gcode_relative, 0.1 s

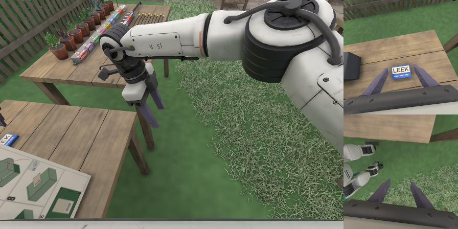R 458 49 948, -5 -27 -96, 98 -19 0, 71. L 420 679 875, 8 51 -86, 99 -15 0, 90. Base. Head 0 53. Camera 143 0 1363, 61 0 -79, 0 -100 0

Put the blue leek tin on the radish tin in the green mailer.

T2 G91 G1 X0.0 Y0.0 Z0.0 A0.0 B0.0 C0.0 S113.8
